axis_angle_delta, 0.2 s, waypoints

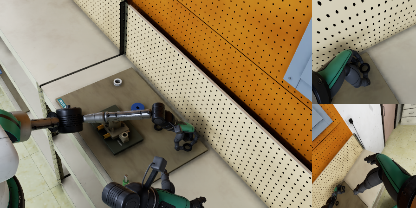R 550 -150 434, 44 70 -56, 70 -66 -28, 96, tips 15 -12 123, 21 106 124, 4 106 125, -13 107 122, -28 104 102. L 724 229 36, 11 -34 -94, -95 -32 0, 19, tips 16 -22 107, 17 -69 108, 6 -43 65, -9 -41 58, -21 -40 53. Base. Camera 321 -584 1261, 20 64 -74, 98 -20 8

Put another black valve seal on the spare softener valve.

right position: 0.0 0.0 0.1; rotation: 0.25 -0.70 -0.67 0.1
left position: -1.9 1.0 2.6; gripper: 0.5; thumb: 0.0 -0.6 -0.2; index: 0.1 0.8 -0.3; middle: 0.0 0.0 -0.2; ring: -0.1 -0.1 -0.2; little: 0.0 0.0 -0.1
base: 0.0 0.0 0.0
